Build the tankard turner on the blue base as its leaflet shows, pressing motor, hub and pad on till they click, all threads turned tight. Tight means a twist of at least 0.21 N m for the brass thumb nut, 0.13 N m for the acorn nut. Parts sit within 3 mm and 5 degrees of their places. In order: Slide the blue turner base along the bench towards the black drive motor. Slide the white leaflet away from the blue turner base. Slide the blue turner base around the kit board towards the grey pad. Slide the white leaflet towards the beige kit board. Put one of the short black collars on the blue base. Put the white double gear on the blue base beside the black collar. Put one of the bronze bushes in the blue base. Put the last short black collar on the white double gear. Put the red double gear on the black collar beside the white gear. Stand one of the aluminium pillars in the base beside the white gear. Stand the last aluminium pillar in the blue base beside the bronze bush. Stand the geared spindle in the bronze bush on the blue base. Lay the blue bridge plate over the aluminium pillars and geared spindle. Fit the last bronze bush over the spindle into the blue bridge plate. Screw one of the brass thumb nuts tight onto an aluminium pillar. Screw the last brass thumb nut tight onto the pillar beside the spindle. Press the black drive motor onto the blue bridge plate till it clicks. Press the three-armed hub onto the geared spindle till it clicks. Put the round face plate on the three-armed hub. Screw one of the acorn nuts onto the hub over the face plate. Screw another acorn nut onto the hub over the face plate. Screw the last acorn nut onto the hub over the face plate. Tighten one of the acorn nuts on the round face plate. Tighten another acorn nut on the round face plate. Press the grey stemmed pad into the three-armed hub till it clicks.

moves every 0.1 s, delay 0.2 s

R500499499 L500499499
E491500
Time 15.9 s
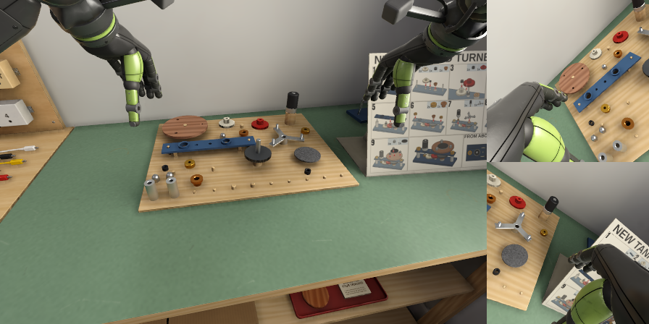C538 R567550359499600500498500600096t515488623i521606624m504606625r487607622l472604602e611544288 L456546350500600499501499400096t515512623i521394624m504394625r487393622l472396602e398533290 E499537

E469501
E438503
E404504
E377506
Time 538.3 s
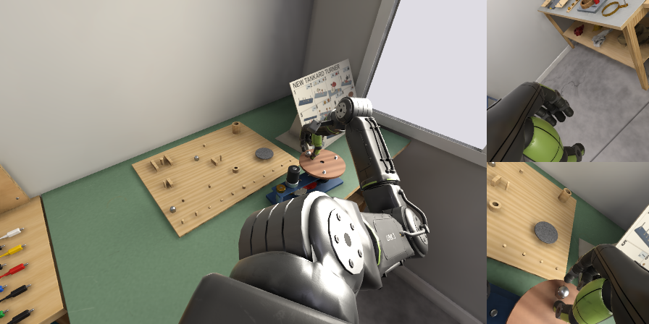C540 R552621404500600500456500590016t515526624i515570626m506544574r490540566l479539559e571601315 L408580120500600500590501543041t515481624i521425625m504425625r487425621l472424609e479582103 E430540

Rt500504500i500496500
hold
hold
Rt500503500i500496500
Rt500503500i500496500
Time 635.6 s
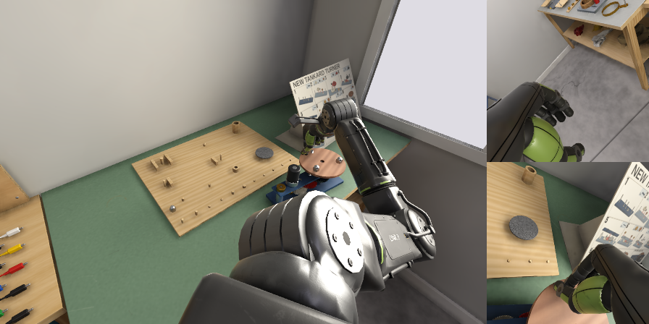C540 R551620403500600499494501600000t527550621i517549625m506544574r490540566l478539559e573600313 L409579120500600500590500543041t515481624i521425625m504425625r487425621l472424609e479582103 E430540

Rt490493501i499498499m500500497r500500497l501500498
Ri499499499l501500497
Rt490493502i498501500m500500497r500500497
Rm500500497r500501498l500501498
Rt491493502r500501498
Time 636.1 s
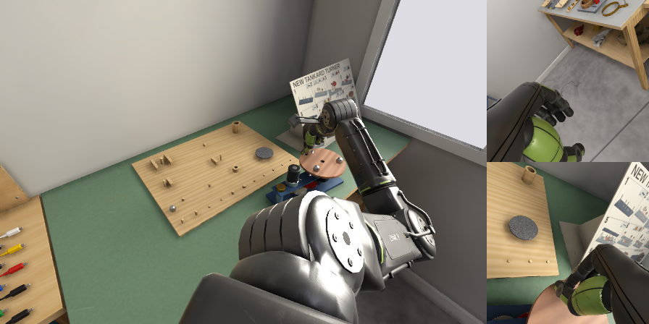C540 R551620403500600499494501600000t527549619i517547624m506544571r490540563l479539557e573600313 L409579120500600500590501543041t515481624i521425625m504425625r487425621l472424609e479582103 E430540

Rt491492502i498502501l500501499
Ri497502501
Ri497503501
Rt494491502i497505501
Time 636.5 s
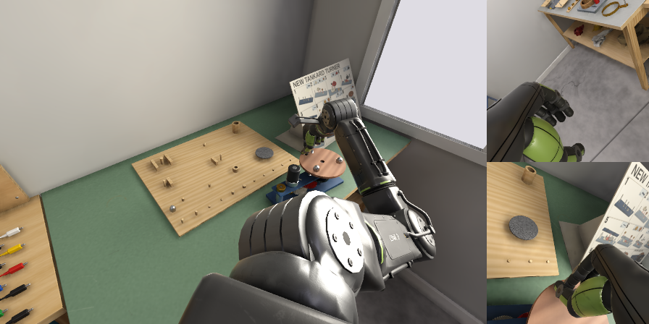C540 R551620403500600499494501600000t528548619i517547624m506544569r490541561l479540555e573600313 L409579120500600500590501543041t515481624i521425625m504425625r487425621l472424609e479582103 E430540

Rt495485503i495512503m500500502r500500502l500500501
Rt494477503i494522504m500500504r500498503l500500502
Rt494476503i493527504m500500505r500499505
Rt495487501i495522502r500499503l500500502
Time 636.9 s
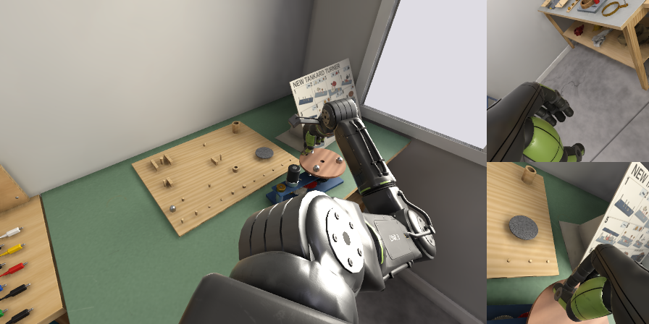C540 R551620403499600499494501600000t524536621i516555626m506544571r490541563l479540556e573600313 L409579120500600500590500543041t515481624i521425625m504425625r487425621l472424609e479582103 E430540

Rt495495501i496516499l500500502
Rt496500501i498509497r500500501
Rt497501501i497510497l500499501
Rt498502501i498509496
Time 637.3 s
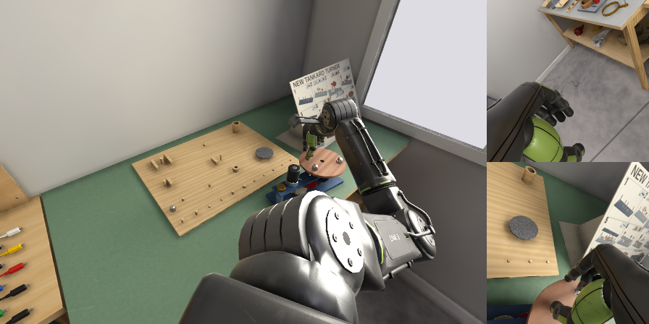C540 R551620404500600499494501600022t518523622i513576629m506544574r490540566l478540559e573600313 L409579120500600500590500543041t515481624i521425625m504425625r487425621l472424609e479582103 E430540

Ri498501499
Rt498502501i499491501l501500501
Rt498502501i500488502
Rt497502501
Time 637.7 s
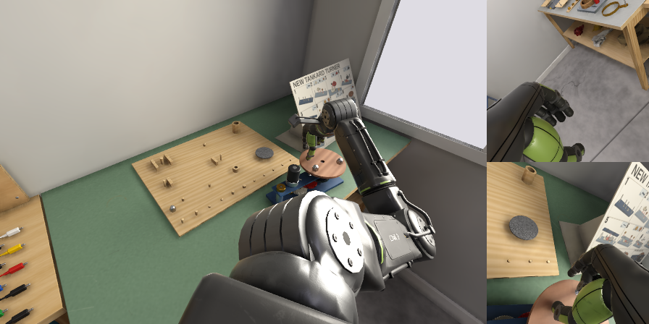C540 R551620403499600499494501600023t517524624i513581626m506544574r490540566l478539559e573600313 L409579120500600500590500543041t515481624i521425625m504425625r487425621l472424609e479582103 E430540

Rt497502501i499494500
R500498500t497502500i499495499
R500491500t498502500i499495498
R499486500t499500500
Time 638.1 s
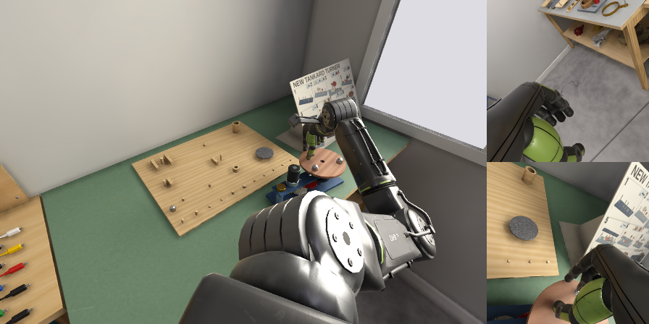C540 R552620403500600499494501600017t514526625i514572628m506543574r490540566l479539560e573600313 L409579120500600500590500543041t515481624i521425625m504425625r487425621l472424609e479582103 E430540

R498484500t501499500i498499499
R498488500i498502501
R498494500
hold
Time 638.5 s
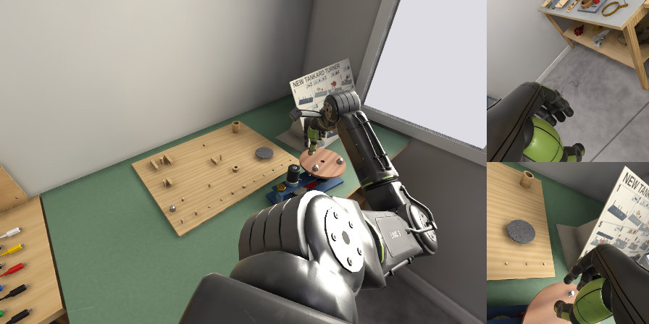C540 R551614403500600499494501600015t514526625i514569627m506544574r490540566l479539560e573598315 L409579120500600500590501543041t515481624i521425625m504425625r487425621l472424609e479582103 E430540

R499499501
hold
hold
hold
hold
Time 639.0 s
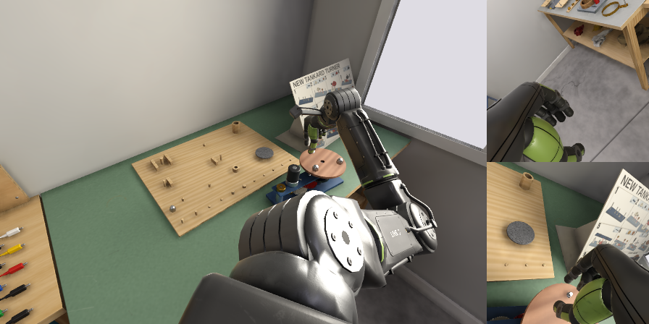C540 R551614403500600499494501600016t514526625i514571628m506544574r490540566l479539560e573598315 L409579120500600500590501543041t515481624i521425625m504425625r487425621l472424609e479582103 E430540

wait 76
Rt500499500i498501500
Rt500487500i498513500
Rt501475500i499524498
Rt501466499i499532495
Rt501473498i500525495
Rt500484498
Ri501504499
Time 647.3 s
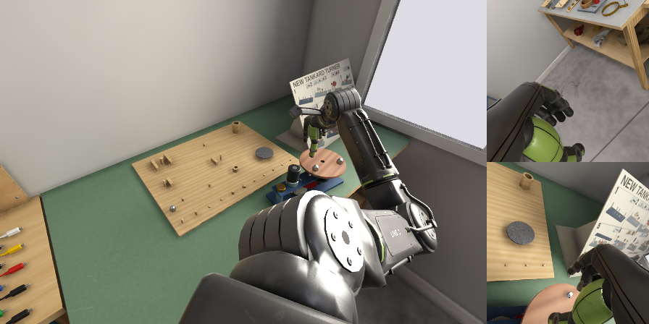C540 R551614403500600499494501600059t515498625i512599625m506544574r490540566l479539560e573598315 L409579120500600500590501543041t515481624i521425625m504425625r487425621l472424609e479582103 E430540

hold
Ri501499501
Rt500503501i501498501
Rt500516501i501488503
hold
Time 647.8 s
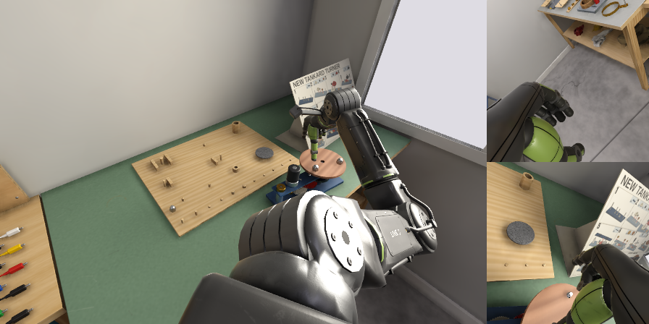C540 R551614403500600499494501600072t515488623i514606623m506544574r490540566l479539560e573598315 L409579120500600500590501543041t515481624i521425625m504425625r487425621l472424609e479582103 E430540

Rt500512500i501487501
Rt500510500i501489500
Rt500514500i501491499
Rt500515500i500489500
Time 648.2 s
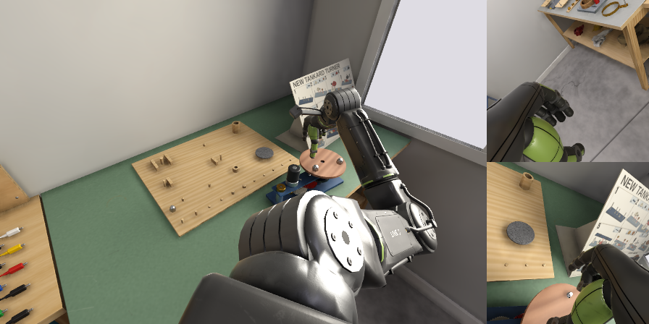C540 R551614403500600499494501600047t515505624i515590626m506544574r490540566l479539560e573598315 L409579120500600500590501543041t515481624i521425625m504425625r487425621l472424609e479582103 E430540

Rt500512500i500488500
Rt500509500i500488500
Rt500507500i500488500
Rt500500499i500497499r500500499l500500499
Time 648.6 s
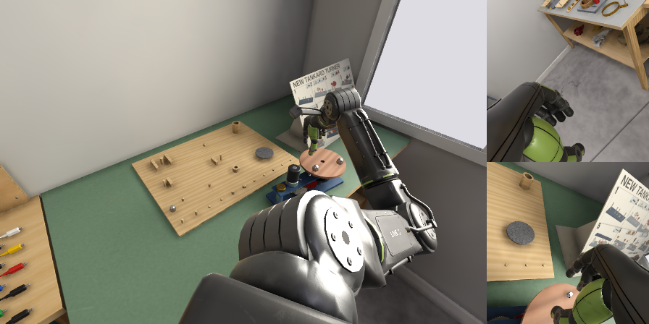C540 R551614403500600499494501600024t515521625i515576626m506544574r490540566l479539560e573598315 L409579120500600500590501543041t515481624i521425625m504425625r487425621l472424609e479582103 E430540

Rt501505499i501493499m500500497r500500497l500500497
Rt500500499i500498500m500500501r500501500l500499500
Rt500505500i500494500m500500499r500501499l500500499
Rt500501501i499499501m500500502r500500502l500500502
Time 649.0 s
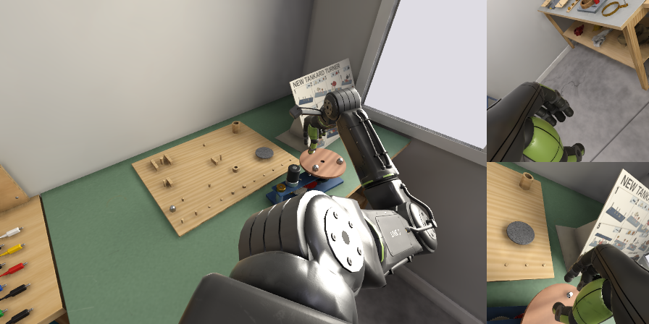C540 R551614403500600499494501600016t515525624i516569625m506544572r490540565l479539558e573598315 L409579120500600500590501543041t515481624i521425625m504425625r487425621l472424609e479582103 E430540

Rt500502500i500498499m501500500r499500500l500500501
Rt500499500i499500500m500500501r500500501
R500499496500497500500t500499500
R501499490500492500500i500501501
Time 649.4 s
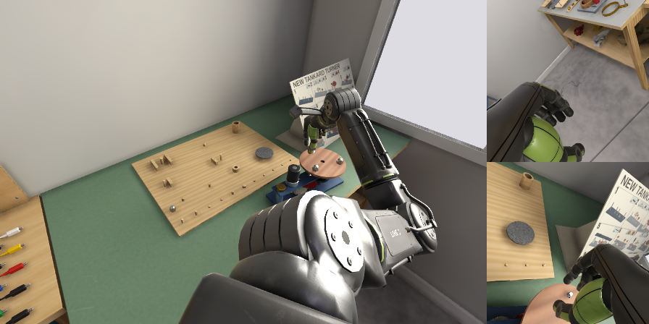C540 R551614403500600499494501600013t515527624i515567625m507543574r490540566l479539560e573598315 L409579120500600500590501543041t515481624i521425625m504425625r487425621l472424609e479582103 E430540

R502498485500488500500
R503498483500486500500
R503498482500486500500
R502498482500486500500e498510489
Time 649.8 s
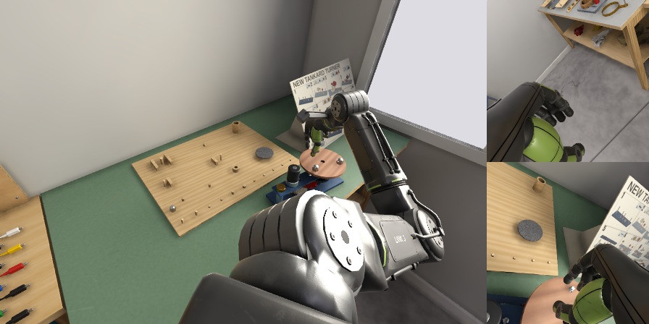C540 R553614398500600499478501598015t515525624i515568626m506543574r490540566l479539560e575598310 L409579120500600500590501543041t515481624i521425625m504425625r487425621l472424609e479582103 E430540

R502499482500485500500e496511491
R502499483500485500500e500506490
R503499484500487500500
R502499486500489500500
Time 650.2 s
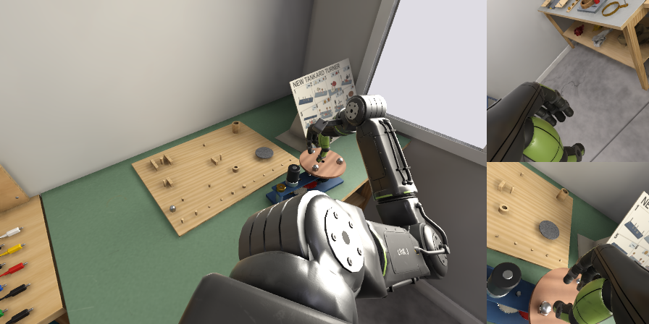C540 R554613390500600500457500590015t515525624i516568626m506543574r490540566l479539560e575602306 L408579120500600500590501543041t515481624i521425625m504425625r487425621l472424609e479582103 E430540

R501499490499492500500
R500499496
hold
R499499501500500500500
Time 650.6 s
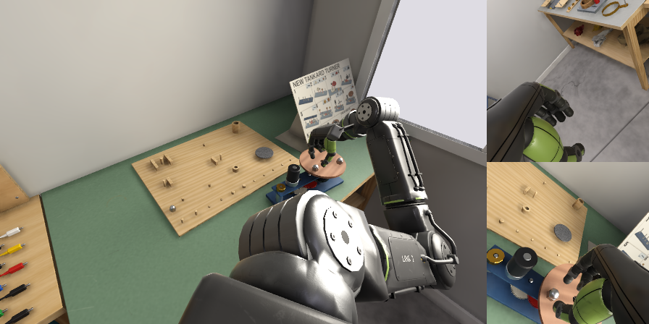C540 R555613386500600500447500585015t515525624i516568626m506543574r490540566l479539560e576601303 L408579120500600500590501543041t515481624i521425625m504425625r487425621l472424609e479582103 E430540

hold
hold
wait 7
R498506500500501499500
R497511501500502499500
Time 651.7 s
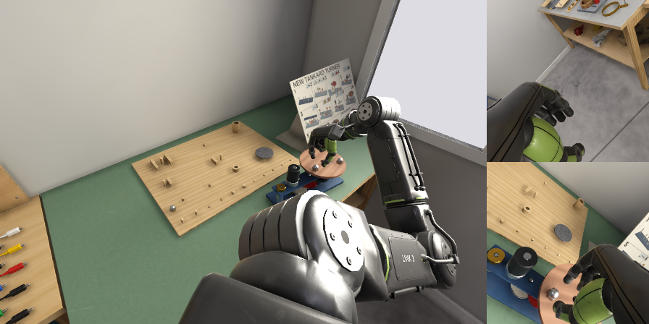C540 R555613386500600500447500585015t515525624i516568626m506543574r490540566l479539560e576601303 L408579120500600500590500543041t515481624i521425625m504425625r487425621l472424609e479582103 E430540

R497513501500503500500
R498512501
R498510501
R499507500
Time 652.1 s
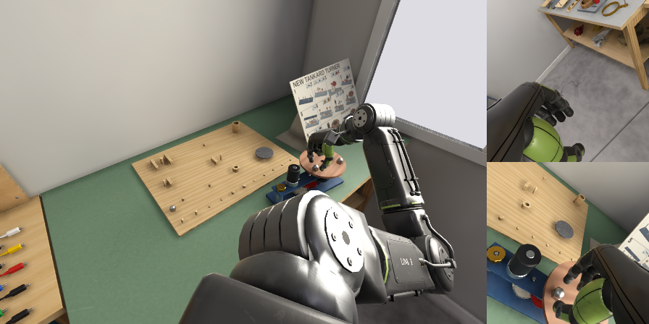C540 R554618386500600500450500586015t515525624i516568626m506543574r490540566l479539560e575604302 L408579120500600500590500543041t515481624i521425625m504425625r487425621l472424609e479582103 E430540

R499503500
R499501500
hold
Ri499500499
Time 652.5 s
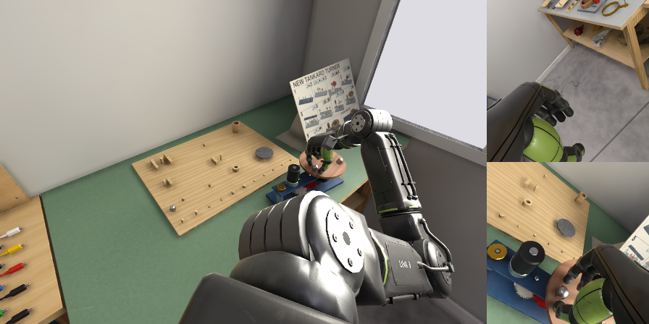C540 R554620386500600500449500586015t515525624i516568626m506543574r490540566l479539560e574605301 L408579120500600500590500543041t515481624i521425625m504425625r487425621l472424609e479582104 E430540

Rt500505500i500494499
Ri500495500
hold
Rt500504500i500496500
Rt500499500i500494500
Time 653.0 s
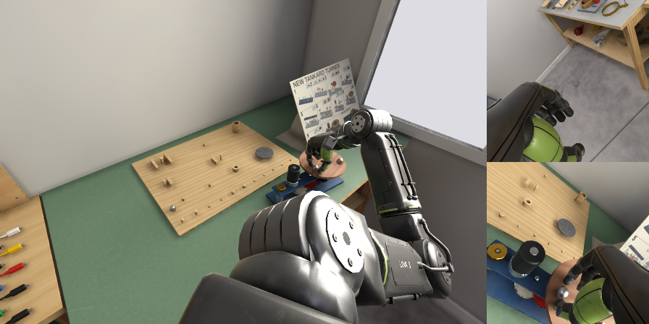C540 R554620386500600500449500586010t515529624i515565625m506543574r490540566l479539560e574605301 L408579120500600500590500543041t515481624i521425625m504425625r487425621l472424609e479582103 E430540

Ri500494500
Ri501494500
Ri501493500
Ri501493500
